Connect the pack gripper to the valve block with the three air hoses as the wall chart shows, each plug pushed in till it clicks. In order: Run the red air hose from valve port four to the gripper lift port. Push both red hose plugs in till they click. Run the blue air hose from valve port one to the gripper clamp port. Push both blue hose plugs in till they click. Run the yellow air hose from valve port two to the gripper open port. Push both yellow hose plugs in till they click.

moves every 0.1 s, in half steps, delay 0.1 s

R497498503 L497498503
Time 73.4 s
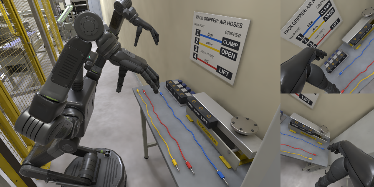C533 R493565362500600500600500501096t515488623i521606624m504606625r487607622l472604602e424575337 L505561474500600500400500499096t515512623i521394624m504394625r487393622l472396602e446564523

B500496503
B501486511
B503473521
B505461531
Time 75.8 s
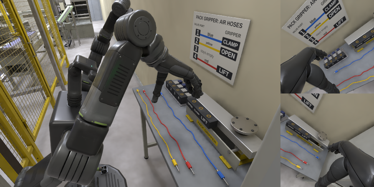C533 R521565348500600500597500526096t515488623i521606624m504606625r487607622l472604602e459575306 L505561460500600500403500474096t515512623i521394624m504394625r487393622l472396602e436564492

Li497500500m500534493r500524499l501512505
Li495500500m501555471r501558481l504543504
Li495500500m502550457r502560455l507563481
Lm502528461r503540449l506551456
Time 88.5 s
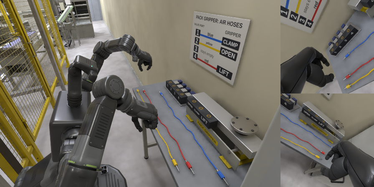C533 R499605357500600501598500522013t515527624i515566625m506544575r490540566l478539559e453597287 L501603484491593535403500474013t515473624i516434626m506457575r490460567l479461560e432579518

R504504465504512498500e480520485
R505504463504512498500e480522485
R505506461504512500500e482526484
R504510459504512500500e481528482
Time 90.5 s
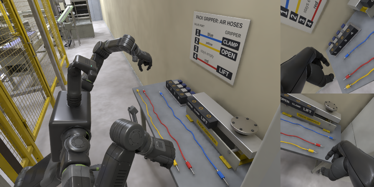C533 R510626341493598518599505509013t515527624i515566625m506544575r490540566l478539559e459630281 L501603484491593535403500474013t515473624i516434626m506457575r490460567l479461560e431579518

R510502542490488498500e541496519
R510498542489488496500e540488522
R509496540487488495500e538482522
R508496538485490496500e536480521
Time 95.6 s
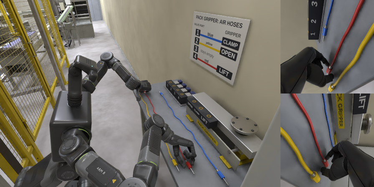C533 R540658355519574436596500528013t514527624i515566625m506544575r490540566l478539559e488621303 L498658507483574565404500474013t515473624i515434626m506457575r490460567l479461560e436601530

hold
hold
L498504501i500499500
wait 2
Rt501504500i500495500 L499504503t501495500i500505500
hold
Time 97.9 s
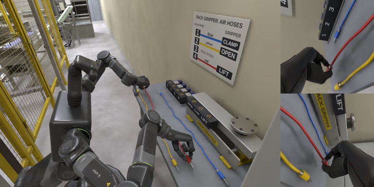C533 R539647356526580446596485525001t515536624i520559626m506544568r490540560l479540554e485619300 L497648505495580560405515472000t514464624i516440627m506456567r491460559l479461554e430598532

R502458505531510475500m500500497l500501498 L507470495486490464500t503485495i503518494m500500497e485502506
R502460505531510475500t504514496i501484494m500500497r500501498l500501498 L507474497486490464500t503483494i503517494m500500497l500499499e485500506
R502462504532510477500 L507474497488490464500
R503460503532512477500 L507476495488490464500m500499498r500499499l500499499
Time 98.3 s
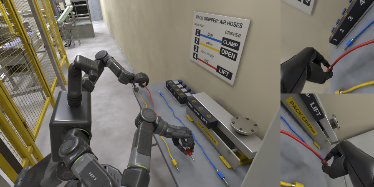C533 R540638358539585464592463511002t515534624i517558626m506544564r490541557l478541552e481619296 L500642504514585551415537462002t515465625i516441627m506456564r490460557l479460552e426599534

R502464505532512477500t503515495m500501499r499501499l500501499 L507478495486490464500
R503464507532512477500 L510478493485488465500
R503464507530512478500 L512478493485488465500r500498499l500499500
R505464507530512480500r500502499 L513480490483488466500
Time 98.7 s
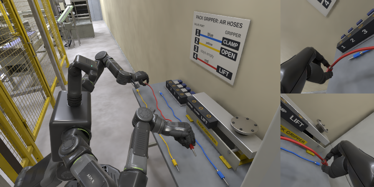C533 R542632359548584477586449496003t515534624i517558626m506545563r490542556l478542551e480619296 L502638502529585545428550452002t515465625i516441627m506455562r490459556l478459551e426600535

R507464510533512481500e503496501 L515480489481488467500
R508466514534512483500e508492508 L518482487482486469500e521500493
R509466516535514485500 L522482486480486470500e526498489
R510466517536516488500 L525482482478486470500e527496488
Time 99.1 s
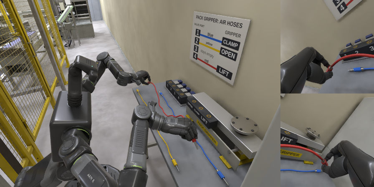C533 R544625362558581491578442476003t515534624i517558626m506545563r490543556l478542551e481619296 L507634500544582537445557439002t515465625i516441627m506455562r490457556l478458551e429602534

R511466519537516490500 L528484479474486472500
R514470522536516493500 L532488477473486475500
R517472523535514495500 L535488476472486475500
R516472526536514497500 L537490475471486478500
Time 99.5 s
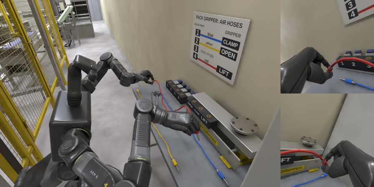C533 R547618367563577505570446453003t515534624i517558626m506545563r490543556l478542551e485617301 L513632495556578527462553424002t515465625i516441627m506455562r490457556l478458551e435602531

R517474528537512499500 L541490473469486479500
R520476530538512501500 L545490473467488480500e541508473
R525482533538510503500 L551494473466490482500e538508477
R531486536539508505500 L558496472466492482500
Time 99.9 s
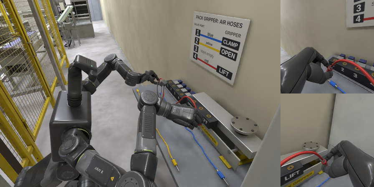C533 R552614373564574519564461434003t515534624i517558626m506545563r490543556l478542551e490616307 L523630489565575515477538411002t515465625i516441627m506455562r490457556l478458551e444603526

R535492539538506507500 L565498469464496483500t503482494i503519493
R538496540539504509500 L571498468463498486500t504479492i504522491
R541502543539500509500t504517494i502484494 L576502469461500487500t504476490i504525489e537524475
R545504543539500509500t504520493i502481492 L580504469462502488500t504473488i503528487e536524473
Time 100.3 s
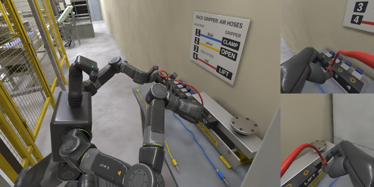C533 R560613382562569537563484424003t515534624i517558626m506545563r490543556l478542551e495617314 L537630482572570499483516403002t515465625i520442627m506455562r490457556l478458551e451607521

R535504535530500509500t505523491i503478490 L564502476470502491500t505471487i500530485e526518480
Rt504525490i504475489 L532500488484500494500t508469485i503533482
R500498504504498500500t503524490i504477490 Li504533483
R496494500t501515495i502486495m500500499 Lt509476490i504525488l500500499
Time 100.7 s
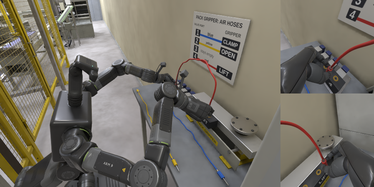C533 R566614387559565548563500423002t517534624i516558626m506545563r490543556l478542551e498619318 L549631477575565487483500401001t513464624i516442626m506455562r490457556l478458551e457610517

L496496500500502500500t507484495i503517494
R498498501 Li503516495
Lt502484494
Lt500484494i502517494
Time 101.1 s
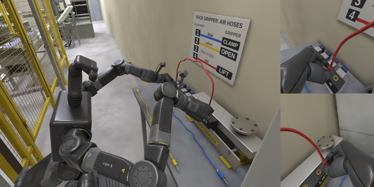C533 R566614387559565549564500423003t517534624i516559626m506545562r490543556l478542551e497619318 L548630477575565486482500402002t519465625i516441627m506455562r490457556l478458550e457610517

hold
R496496500
R496494500 L494496501
hold
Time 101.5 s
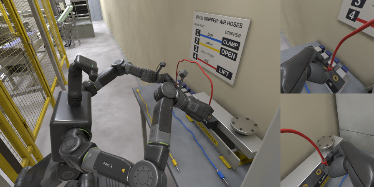C533 R566614387559565549564500423003t517534624i516559626m506545562r490543556l478542551e497619318 L548630477575565486482500402002t518465624i515441627m506455562r490457556l478458550e457610517

hold
L498498501
Lt499484495
hold
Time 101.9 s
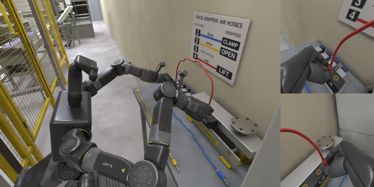C533 R566613387559565549564500423003t517534624i516559626m506545562r490543556l478542551e497619318 L548630477575565486482500402002t518465624i515441627m506455562r490457556l478458550e457610517

hold
hold
hold
Rt500515495m500500501
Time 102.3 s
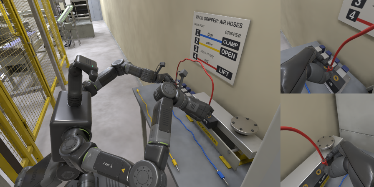C533 R566613387559565549564500423003t517534624i516559626m506545562r490543556l478542551e497619318 L548630477575565486482500402002t516465625i515441627m506455562r490457556l478458550e457610517

hold
hold
hold
hold
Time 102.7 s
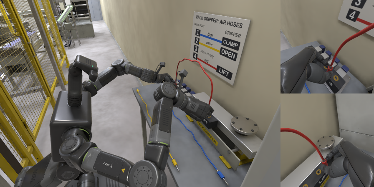C533 R566613387559565549564500423003t516534624i516559626m506545563r490543556l478542551e497619318 L548630477575565486482500402002t516465625i515441627m506455562r490457556l478458550e457610517

R506502515498500501500 L513500494503500501500
R517506528496500500500 L529502487506500504500
R522510534496500500500 L537506484509500505500
R521510532496500500500 L536506486509500505500
R515508528496500500500 L527506488508500503500
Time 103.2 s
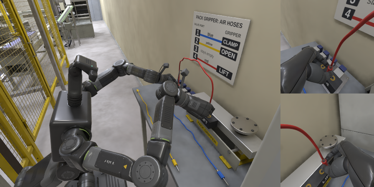C533 R569615391558566547564499423003t516534624i516559626m506545563r490543556l478542551e499619322 L553631475574567489482503402002t516465625i515441627m506455562r490457556l478458550e460610512

R511506524 L522504490505500502500
R506502513 L511502495
R502500505499502498500
hold
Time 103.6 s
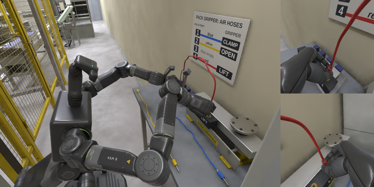C533 R572617396558567546564497423003t516534624i516559626m506545563r490543556l478542551e501619327 L558633473572569491482506402002t516465625i515441627m506455562r490457556l478458550e464611508

hold
hold
Lt500484495l501500501
hold
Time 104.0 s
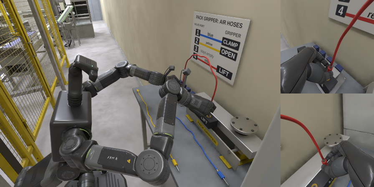C533 R572617396559567545563496423003t516534624i516559626m506545563r490543556l478542551e502619327 L558633473572568491482507402002t516465625i515441627m506455562r490457556l478458550e464611508

hold
hold
hold
hold
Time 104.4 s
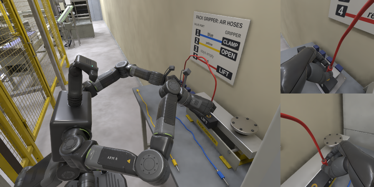C533 R572617396559567545563497423003t516534624i516559626m506545563r490543556l478542551e502619327 L558633473572568491482506402002t515465625i515441627m506455562r490457556l478458551e464611508

hold
hold
hold
L497498499
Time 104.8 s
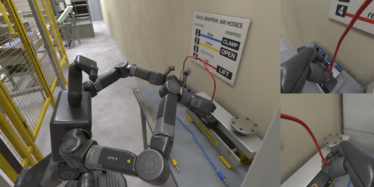C533 R572617396559567545563497423003t516534624i516559626m506545563r490543556l478542551e502619327 L558633473572568491482506402002t515465625i515441627m506455562r490457556l478458551e464611508

R496500502498498501500 L499500498496500502500
R496502502 L500502500493500503500
R498504501498500501500t500515495 L498504501
R498506501 L496508502
R496510502 L498512501e502504499
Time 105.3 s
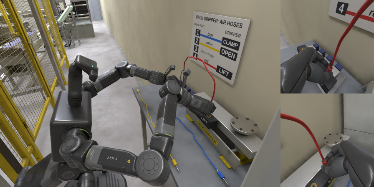C533 R572618396558567545564496423003t516534624i516559626m506545563r490543556l478542551e502619327 L558634473571569489482503402002t515465625i515441627m506455562r490457556l478458551e464611508

R496514502 L498514501e502504499
R497514499 L498514501e502506499
R497514499 L498514501e504508498
R498514501 L496514502
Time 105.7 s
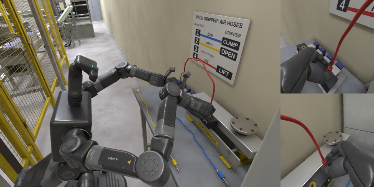C533 R572621396558567545564496423002t515535624i516559626m506545563r490543556l478542551e502620326 L558636473571569489482503402002t515465625i515441627m506455562r490457556l478458551e464612508

R499516503t500516494i503483494 L498518501t501480493i504520492
R501514502t500519493i504480492 Lt500477491i504523490
Rt500522491i504477490 Lt501474489i505526488
Rt500525490i504474489 Lt501471488i503528487
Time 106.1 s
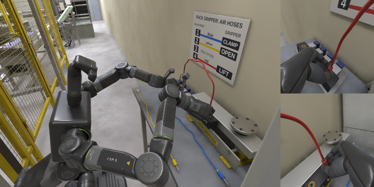C533 R572622396559567545564496423002t516535624i517559626m506545563r490543556l478542551e501621326 L558639473572569489482503402002t516465625i518442627m506455562r490457556l478458551e464613508

Rt501527488i503471486 Lt502470486i503532484
Rt502529486i503469484 Lt503469485i506533483
hold
Lt503469486
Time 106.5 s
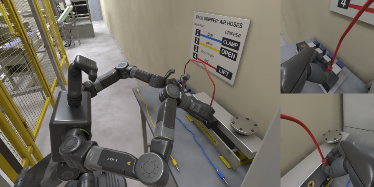C533 R572623396559567545564496423001t515536624i516559626m506545563r490543556l478542551e502621326 L558639473572569489482503402001t515464624i516441626m506455562r490457556l478458551e464613508

hold
hold
hold
R498502501t501515495i503483494 Lt501484494i503518493
Rt500500501i500499500 Lt500501500i500501500
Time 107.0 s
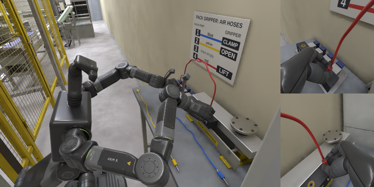C533 R572623396559567545564496423001t516536623i516559626m506545563r490543556l478542551e502621326 L558639473572569489482503402001t516464624i516441626m506455562r490457556l478458551e464613508

Rt500499500i500501500 Li500499500
Rt500499500i500502500 Lt500501500i499498500
Rt500499499i500502499 Lt500501500
Rt500498499i500502499 Lt500502500i500498500
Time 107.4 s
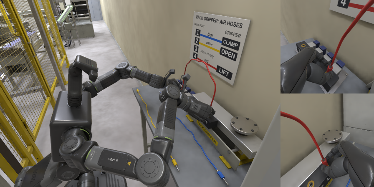C533 R572623396558568545564496423005t516533624i516561626m506545563r490543556l478542551e502622326 L558639473571569489482503402005t516467625i516439627m506455562r490457556l478458551e464613508

Rt500495500i499505500m500498503r500498504l500498503 Lt499506500i499494499m500501504r500501504l500501503
Rt499495500i499504500m500499504r500499503l500499503 Li499496499
Rt499497501i499502500m500499508r500498507l501498506 Lt499503500m500501508r500502507l501502506
Rr500500504l501499504 Lm500500504r500500504l501501504
